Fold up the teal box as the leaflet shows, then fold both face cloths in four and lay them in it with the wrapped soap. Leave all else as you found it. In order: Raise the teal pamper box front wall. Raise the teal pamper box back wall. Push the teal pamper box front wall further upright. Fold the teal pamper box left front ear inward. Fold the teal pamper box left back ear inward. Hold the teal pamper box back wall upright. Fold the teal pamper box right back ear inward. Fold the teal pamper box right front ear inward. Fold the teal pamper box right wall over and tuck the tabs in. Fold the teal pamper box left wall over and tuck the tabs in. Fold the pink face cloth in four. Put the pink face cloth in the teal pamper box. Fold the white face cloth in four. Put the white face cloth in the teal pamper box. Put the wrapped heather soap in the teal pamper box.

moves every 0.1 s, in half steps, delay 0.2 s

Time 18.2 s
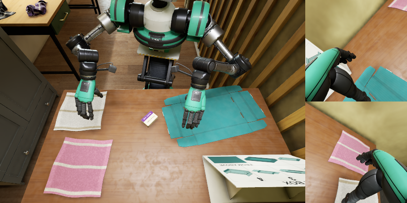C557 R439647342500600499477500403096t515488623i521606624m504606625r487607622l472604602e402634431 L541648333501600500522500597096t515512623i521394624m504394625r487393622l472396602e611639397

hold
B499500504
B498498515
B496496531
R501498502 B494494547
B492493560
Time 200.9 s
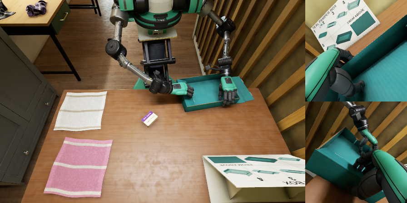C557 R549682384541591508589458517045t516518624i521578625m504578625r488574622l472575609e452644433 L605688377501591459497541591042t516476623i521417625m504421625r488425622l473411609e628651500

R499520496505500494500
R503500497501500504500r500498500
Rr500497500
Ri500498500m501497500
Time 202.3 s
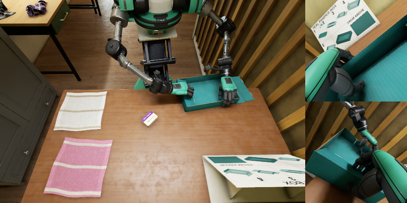C557 R549681384539592508590460517043t516518624i522576626m504577625r488573622l472575609e452643432 L605688377501591459497541591042t516476623i521417625m504421625r488425622l473411609e628651500

R504492499498500520500m500497500
R504492499499500517500i499500500r501498499
R503490497499500511500r501500499
R501490497i500502501r500501500
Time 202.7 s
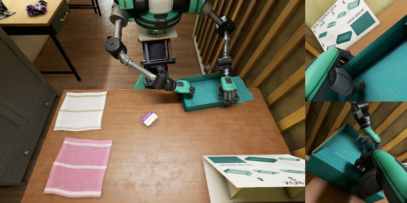C557 R549679384528596506594472518041t516519624i521575625m503576624r488571622l472575609e453638430 L605688377501591459497541591042t516476623i521417625m504421625r488425622l473411609e628651500

R501490497m501499500r499502500
hold
Rr500501500
hold
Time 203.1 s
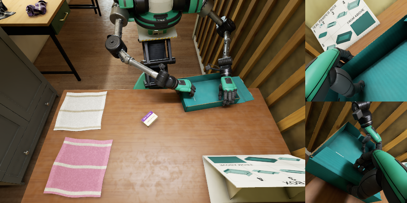C557 R549677384523597505595476518042t516518624i521577626m504575625r488571621l472574609e454635429 L605688377501591459497541591042t516476623i521417625m504421625r488425622l473411609e628651500

Rm500500499
Rt500501499m500501500
hold
hold
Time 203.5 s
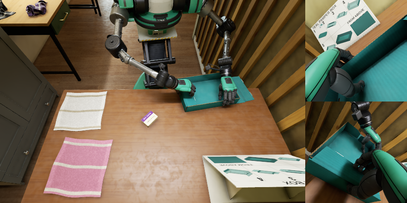C557 R549677384523597505595476518043t516518624i521577626m504575624r488572621l472574609e454635429 L605688377501591459497541591042t516476623i521417625m504421625r488425622l473411609e628651500

Rt500502500
R504504499499500503500
R506506498
R506508498499500503500
R504512499m499501501
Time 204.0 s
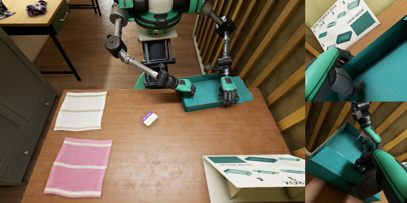C557 R549677384523597505596477518042t516519624i521577626m504576624r488572621l472574609e454635429 L605688377501591459497541591042t516476623i521417625m504421625r488425622l473411609e628651500

R501512497
R501514497501500497500
R501514497503500495500t500499500
R499516496502500493500
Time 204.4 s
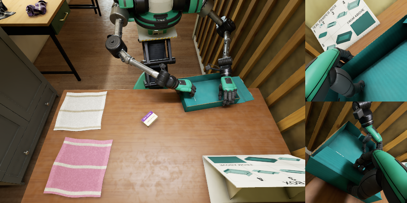C557 R550678384522597504596477518042t516519624i521577626m504576625r488572621l472574609e454635429 L605688377501591459497541591042t516476623i521417625m504421625r488425622l473411609e628651500

R499516496501500491500
R499516496503502489500i500499499m501499500
R499516496503502491500
R499514498501500497500t500503500i500497499r500499500
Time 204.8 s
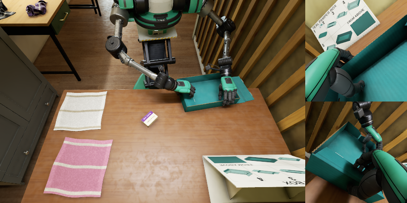C557 R549680384527596505594472518043t516519624i521577626m503576625r488572621l472574609e454638430 L605688377501591459497541591042t516476623i521417625m504421625r488425622l473411609e628651500

R501510497499500509500t500506500i500496500l501499500
R504506499499500515500t500506500i500496500
R504504499497500518500t500505500i500496500m500498500l500498500
R504506499497500518500
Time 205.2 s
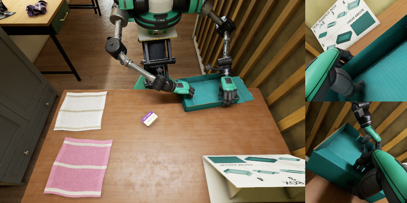C557 R549682384530595505594470518040t516521624i521575625m504576625r488572621l472574609e453639431 L605688377501591459497541591042t516476623i521417625m504421625r488425622l473411609e628651500

R503506497497500518500m500498500
R501508497499500515500
R501508497500500513500
R499510498499500511500
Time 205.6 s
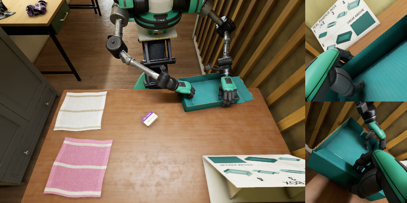C557 R549682384519598503597481518037t516522624i521573625m504575625r488571621l472572609e455636429 L605688377501591459497541591042t516476623i521417625m504421625r488425622l473411609e628651500

R499508496499500509500
R499508496498500507500
hold
hold
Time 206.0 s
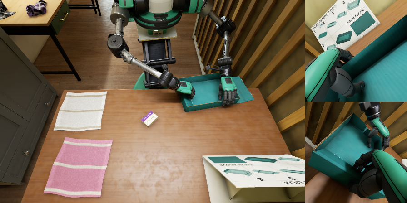C557 R549682384512599502598487518035t516524624i521573625m504575625r488571621l472572609e457634429 L605688377501591459497541591042t516476623i521417625m504421625r488425622l473411609e628651500

hold
R501506497501500504500
hold
R499508496500498506500m500499500
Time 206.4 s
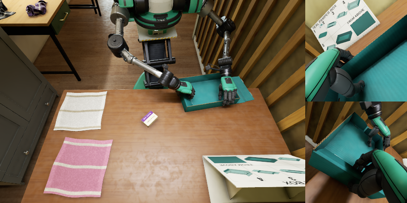C557 R549682384511599502598489518034t516524624i521573625m504575625r488571621l472572609e457634428 L605688377501591459497541591042t516476623i521417625m504421625r488425622l473411609e628651500

R497510497499498509500
R497512497499500511500
R497512497500500513500
R496512495498500513500
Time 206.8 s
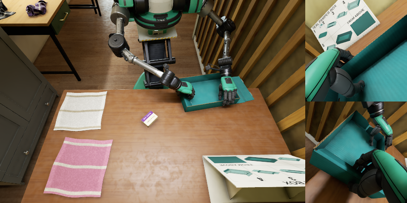C557 R549683384507600501598493519033t516525624i521573625m504574625r488571621l472572609e458633428 L605688377501591459497541591042t516476623i521417625m504421625r488425622l473411609e628651500

R496512495497500511500
R494510495
R494510495499500504500
R494508495
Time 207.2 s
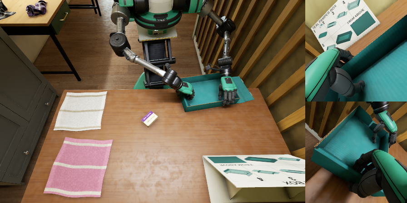C557 R548684384500600500598500519033t516525624i521573625m504574625r488571621l472572609e460631428 L605688377501591459497541591042t516476623i521417625m504421625r488425622l473411609e628651500

R497508497501500504500
R497506497
R497506497
Rt500503500i500495500m500497500l500497500
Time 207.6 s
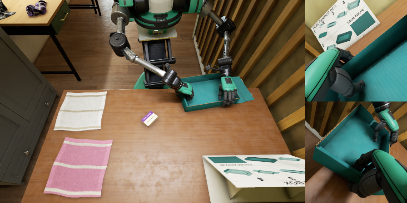C557 R547685384499600500598501519033t516525624i521573625m504574625r488572621l472572609e460631428 L605688377501591459497541591042t516476623i521417625m504421625r488425622l473411609e628651500

hold
hold
hold
Rm500499500
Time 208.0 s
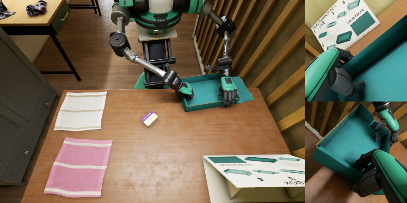C557 R547685384499600500598501519030t516527624i521572625m504573625r488572621l472570609e460631428 L605688377501591459497541591042t516476623i521417625m504421625r488425622l473411609e628651500

hold
hold
hold
hold
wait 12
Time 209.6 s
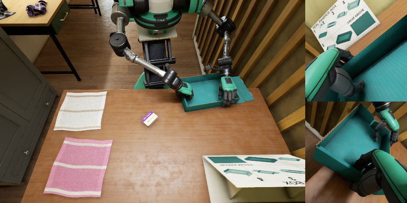C557 R547685384499600501598501519029t516528624i521571625m504572625r488571621l472569609e460631428 L605688377501591459497541591042t516476623i521417625m504421625r488425622l473411609e628651500

hold
hold
hold
hold
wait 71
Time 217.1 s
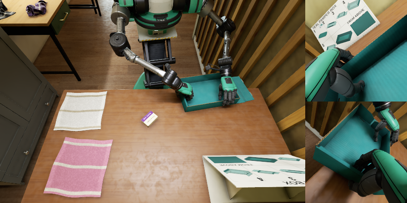C557 R547685384498600501598501519028t516528624i521571625m504572625r488571621l472569609e460631428 L605688377501591459497541591042t516476623i521417625m504421625r488425622l473411609e628651500

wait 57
R501502496
Rt499497500i500499500l500502500
R499502496499500498500t499494500i500501500r500501500l500504500
R497504497t499497501i500501500m500498500r500498500l501502500
R497506497499500498500t500503500i500498500m500499500r500495500l501497500
R497506497t501513498i500492499m500497499
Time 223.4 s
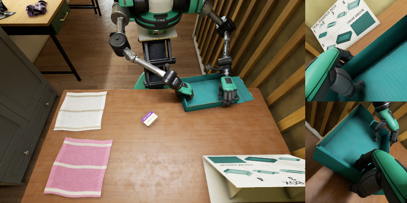C557 R547685384499600500598501519033t515524624i521572625m504573625r488572621l472572609e460631428 L605688377501591459497541591042t516476623i521417625m504421625r488425622l473411609e628651500

Rt502523493i500487497m500494498r500497499l500497500
Rt500495501i500498500m500497500r500501500l500503500
Rt499493502m500501501r499500500l500499500
Rt500506499i499493499m500498500r500498500
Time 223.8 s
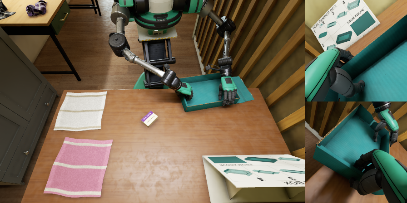C557 R547685384500600500598500519019t516536622i521570625m504570625r488569621l473569609e459631428 L605688377501591459497541591042t516476623i521417625m504421625r488425622l473411609e628651500

Rt502524491i499485496m500494498r500497499
Rt503530487i499481494m500491497r500495499
Rt503526487i500481494m500491497r500495499
R499504496t503525488
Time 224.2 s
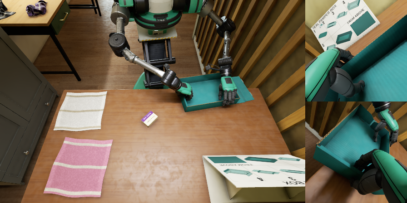C557 R546685384500600500598500519018t516537622i521569625m504570625r488569621l473568609e459631428 L605688377501591459497541591042t516476623i521417625m504421625r488425622l473411609e628651500

Rt503526488i500480494m501491497r501495499l500498500
Rm501490497
Rt503527487i499479494l500498500
hold
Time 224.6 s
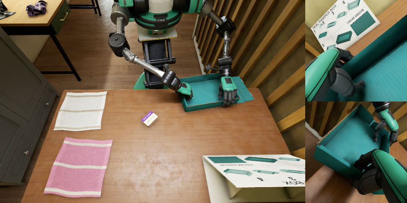C557 R546685384500600500598500519017t516537622i522569625m504569625r488568621l473567609e459632428 L605688377501591459497541591042t516476623i521417625m504421625r488425622l473411609e628651500

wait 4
R499504496501502497500
R499502496502502493500
R499502496501502491500
R499500496501500491500
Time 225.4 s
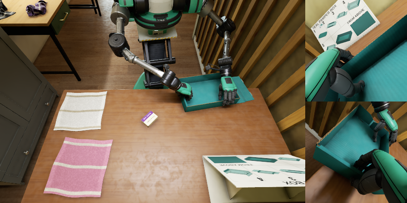C557 R546685384502600500598498519016t516537622i522568625m505569625r488568621l473565609e459632428 L605688377501591459497541591042t516476623i521417625m504421625r488425622l473411609e628651500

R499500496501500491500
R499500496503500491500
R499500496503500491500
R501500496501500491500
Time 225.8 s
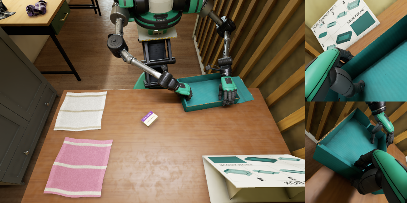C557 R546685383508600501598492519015t516538622i522568626m505568625r488568622l473565609e456634428 L605688377501591459497541591042t516476623i521417625m504421625r488425622l473411609e628651500

R501498497501502489500
R501498497501502489500
R501498497502500493500
Rr500495498l500498500
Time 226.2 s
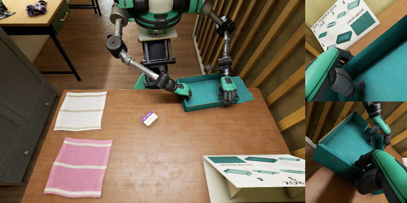C557 R546685383515599502597485518015t516538622i522567626m505568625r488568622l473566609e455636429 L605688377501591459497541591042t516476623i521417625m504421625r488425622l473411609e628651500

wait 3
R501502497t501514495i499490497m500496499r500498500
R504504499501500502500t500501500i500499500m500499500r500500501l500501500
R506504500501500508500t500499500i500501500m500501500r500501500
R509506501499500515500t500501500
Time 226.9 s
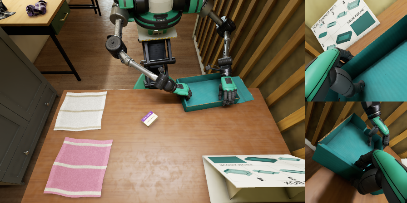C557 R546685383517599503597483519015t516537622i521567626m505568625r488567621l472565609e454636429 L605688377501591459497541591042t516476623i521417625m504421625r488425622l473411609e628651501

R511510501496500520500t500501500l500501500
R509514503495500523500t500501499i500501500m500501500r500502500l500502500
R509516503497500522500t500493500i500505500m500507500r500506500l500509500
R507518502496500520500t500490500i500506499m500508500r500506500l500508500
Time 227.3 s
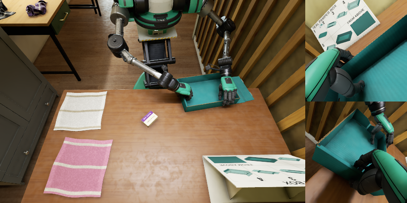C557 R547685384506600501598493519021t516533624i522569626m505569625r488568621l473566609e457634428 L605688377501591459497541591042t516476623i521417625m504421625r488425622l473411609e628651500

R504516501498500513500t500489500m500507500r500503500
R501510497t500493500i499501499m500502500r500499500
R499506496501500502500t500498501m500499500
Ri499499500m500496500
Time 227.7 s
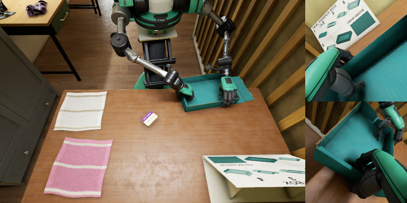C557 R548688385495600499598505519039t515522623i522576625m504578625r488574621l473574609e462631428 L605688377501591459497541591042t516476623i521417625m504421625r488425622l473411609e628651500

Ri500498501m500495501
R501502497m499495500
Ri500498500
Rt500505500i500501500m500500499r500501500l500495500
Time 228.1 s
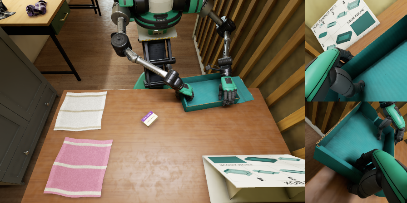C557 R548688384495600499598505519038t515522624i521575625m504575626r488573621l473574609e462631428 L605688377501591459497541591042t516476623i521417625m504421625r488425622l473411609e628651500

Rm500501500
Rt500505500l500495500
Rt500504500l500495500
Rt500504500l500495500
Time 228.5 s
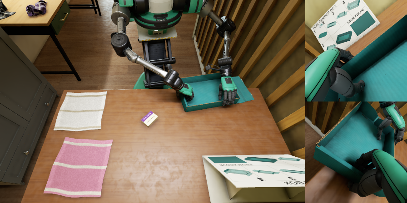C557 R548688384495600499598505519035t515526624i521575625m504576625r488574621l473570609e462631428 L605688377501591459497541591042t516476623i521417625m504421625r488425622l473411609e628651500

Rt499504500l500495500
Rt499504500l500495500
Rt500504500l500500499
Rt501507497i500495499m500497499l500507500
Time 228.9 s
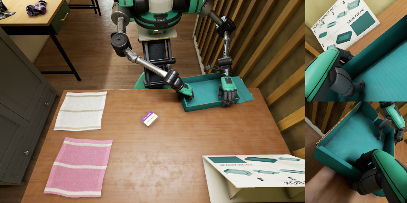C557 R548688384495600499598505519031t515530625i521576625m504576626r488574621l473566609e462631428 L605688377501591459497541591042t516476623i521417625m504421625r488425622l473411609e628651500

Rt503523491i500486497m500492498r500497500
Rt505537481i499478494m500488496r500495499
Rt505538479i499479494m501489496r500495499l500501500
Rt505537480i499479494m501489497r500495499l500498500
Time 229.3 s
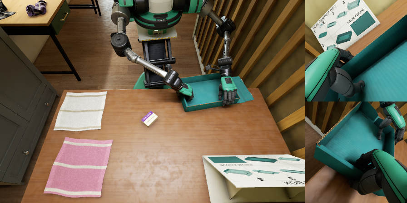C557 R547688384495600499598505519023t516534623i521572625m504572625r488572621l473571609e462631428 L605688377501591459497541591042t516476623i521417625m504421625r488425622l473411609e628651500

hold
Rr500496499l500498500
Ri500483495m500493498r500496500
hold
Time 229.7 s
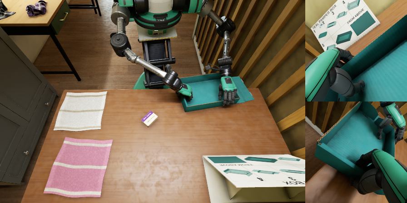C557 R546688384495600499598505519015t516537622i520567624m504568624r488568621l473570609e462631428 L605688377501591459497541591042t516476623i520417625m504421625r488425622l473411609e628651500

hold
hold
Rt504533481r500499500l500501500
hold
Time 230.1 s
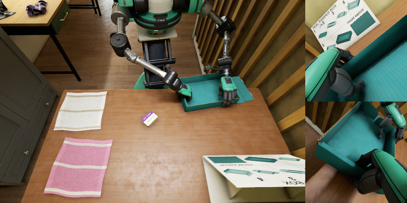C557 R546688384495600499598505519013t516538622i521566624m504567624r487566621l473569609e461631428 L605688377502591459497541591042t516476623i520417625m504421625r488425622l473411609e628651500

hold
Rt502519492i500492498m500497499
R511498501t500502500i500499500m500499500r500499500l500499500
Rt500499500i500501500m500501500r500501500l500501500
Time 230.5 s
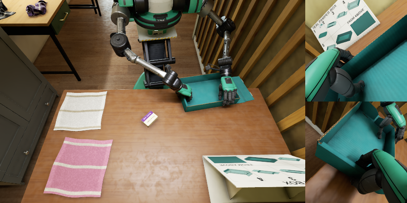C557 R546688384495600499598506519013t516539622i521566624m504567624r487566621l473570609e461631428 L605688377502591459497541591042t516476623i520417625m504421625r488425622l473411609e628651501

R508500499t500499500i500502500m500502500r500502500
Rt500500499i500503500m500503500r500503500l500503500
Rt500500499i500503500m500504500r500504500l500503500
R504500499t500500499m500502500
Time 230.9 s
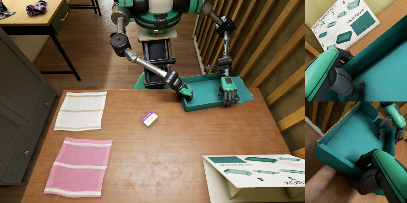C557 R547688384495600499598505519019t516534623i521567624m504568624r487568621l473571609e462631428 L606688377501591459497541591042t516476623i521417625m504421625r488425622l473411609e628651501

Ri500499500m500499500r500501500
Ri500498500
Rt501502499i500497500m500497500
hold
Rt500494501i500502501m500501501r500498500l500498500
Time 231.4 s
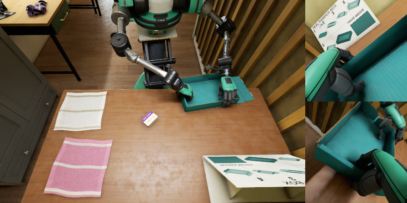C557 R547688384495600499598505519022t515532623i521568624m504569624r487570621l473573609e462631428 L605688377501591459497541591042t516476623i521417625m504421625r488425622l473411609e628651501

Ri500499502m500498502r500496500l500496500
Rt499494502i500499501
Rt499496501i500496500m500496500r500496500l500495500
Ri500494500m500495500r500496500l500495500
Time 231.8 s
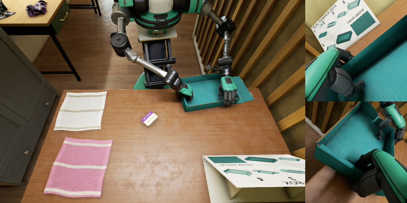C557 R547688384495600499598505519025t515527623i521568626m504568625r487568621l473571609e462631428 L605688377501591459497541591042t516476623i521417625m504421625r488425622l473411609e628651501

Rt500499500m500495500r500496500l500495500
Ri500495500m500495500r500496500l500495500
Rt500506499i500497499m500499499r500494500l499494500
Rt502519495i499491496m500496497
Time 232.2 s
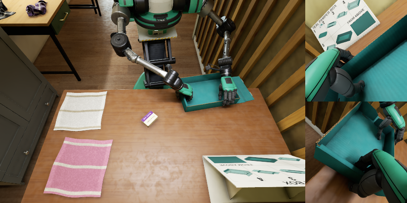C557 R547688384495600499598505519023t515525624i521563626m504563626r487563621l473565609e462631428 L605688377501591459497541591042t516476623i521417625m504421625r488425622l473411609e628651501

Rt503533488i499484493m500492496r501496499
Rt505537481i499479490m500490495r501494498l500499500
Rt505535482
Rt504534482i499478491m501489496r500494498l500498500
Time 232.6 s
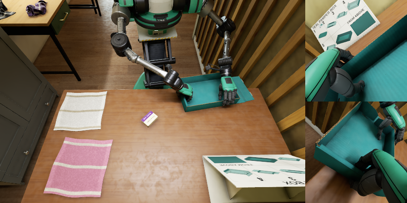C557 R547688384495600499598505519012t515533623i521560625m504561624r488560621l472560609e462631428 L605688377501591459497541591042t516476623i521417625m504421625r488425622l473411609e628651500

Rt504530484r500495498l500497500 L500526500
Rt504531484i499480492m500491497
hold
Rt504532483
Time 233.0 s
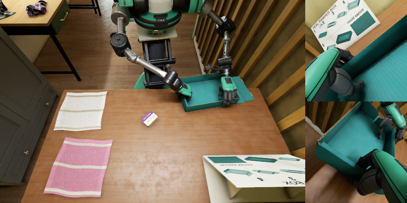C557 R547688384495600499598505519004t516538622i521556624m505556623r488557621l472558610e461631428 L605688377501591459497541591042t516477623i520417625m504421625r488425622l473411609e628651500

hold
hold
R506502498
R506504498
hold
R505506496
R505508496
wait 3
